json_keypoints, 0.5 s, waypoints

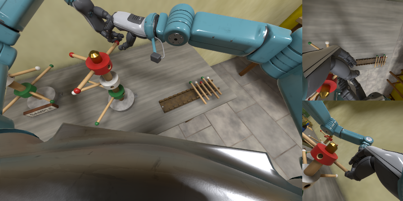R 456 179 332, 14 63 -77, 17 75 64, 25, tips 16 27 125, 22 67 126, 5 67 126. L 507 180 337, -23 -94 -26, -11 -24 97, 20, tips 15 -29 124, 21 -64 126, 5 -65 126. Base. Head 8 65. Camera 135 8 572, 42 6 -91, 14 -99 0
{"right": {"points": [439.2, 104.0, 424.0, 451.8, 162.4, 317.5, 459.4, 196.2, 346.5], "thumb": [15.9, 26.5, 125.0], "index": [21.6, 66.7, 125.6], "middle": [4.7, 66.6, 125.7]}, "left": {"points": [534.3, 293.1, 367.8, 504.3, 175.7, 356.4, 508.8, 185.3, 317.5], "thumb": [15.2, -29.2, 124.3], "index": [21.4, -64.2, 125.5], "middle": [5.1, -64.9, 125.8]}, "base": [0.0, 0.0, 0.000], "head": [0.140, 1.134]}

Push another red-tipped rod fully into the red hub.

{"right": {"points": [436.0, 97.0, 425.5, 449.2, 155.4, 319.7, 454.7, 184.6, 343.4], "thumb": [15.4, 34.0, 123.5], "index": [20.6, 62.7, 124.6], "middle": [4.1, 64.6, 124.7]}, "left": {"points": [536.9, 291.9, 367.7, 506.5, 174.8, 355.6, 509.7, 184.3, 317.9], "thumb": [15.3, -29.3, 124.3], "index": [21.2, -64.0, 125.3], "middle": [0.8, -62.7, 124.6]}, "base": [-0.2, -0.1, 0.000]}
